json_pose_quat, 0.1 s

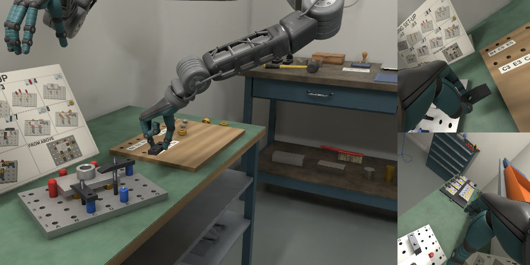R 634 -47 370, 0 0 -100, 100 0 0, 96, tips 15 -12 123, 21 106 124, 4 106 125, -13 107 122. L 404 88 94, 0 1 -100, -8 100 1, 11, tips 15 -27 124, 16 -60 126, 7 -45 62, -11 -43 56. Base. Camera 1303 565 471, -88 -35 -32, -38 93 1
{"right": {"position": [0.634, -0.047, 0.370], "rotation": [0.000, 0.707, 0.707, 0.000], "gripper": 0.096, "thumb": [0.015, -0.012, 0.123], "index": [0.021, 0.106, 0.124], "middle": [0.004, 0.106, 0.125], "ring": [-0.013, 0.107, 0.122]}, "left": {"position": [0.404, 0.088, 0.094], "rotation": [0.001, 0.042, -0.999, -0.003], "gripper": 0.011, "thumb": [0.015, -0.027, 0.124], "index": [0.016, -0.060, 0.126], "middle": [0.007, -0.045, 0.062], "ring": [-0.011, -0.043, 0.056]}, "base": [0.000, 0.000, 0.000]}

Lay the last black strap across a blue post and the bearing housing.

{"right": {"position": [0.634, -0.048, 0.370]}, "left": {"position": [0.434, 0.084, 0.098], "rotation": [-0.001, 0.129, -0.992, -0.004], "gripper": 0.000, "thumb": [0.019, -0.057, 0.113], "index": [0.021, -0.030, 0.111], "middle": [0.007, -0.044, 0.063], "ring": [-0.011, -0.043, 0.055]}}
